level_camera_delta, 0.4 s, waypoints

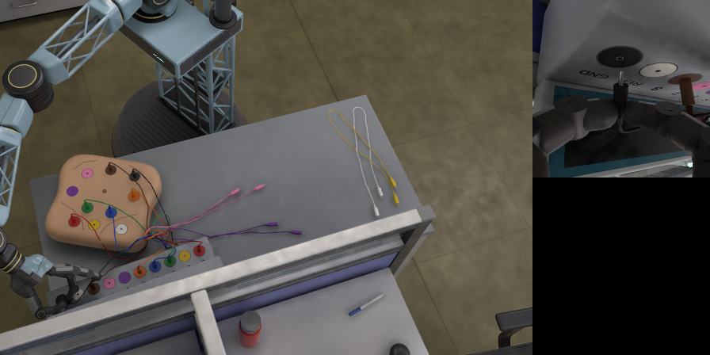R -431 1677 508, 65 68 -33, 52 -8 85, 4, tips 0 -15 157, 30 96 176, 0 12 160, -30 95 176. Base. Camera 1811, 5 88 48, 100 -6 0

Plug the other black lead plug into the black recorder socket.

R493510504500500500496t500511494i500500500m500482490r500500500 B500500500
